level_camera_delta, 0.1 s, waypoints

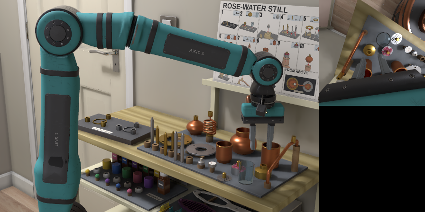R 291 492 1220, 3 100 1, -100 2 3, 35. Camera 598, 0 29 96, 100 0 0

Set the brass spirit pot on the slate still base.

R513530499499498503500
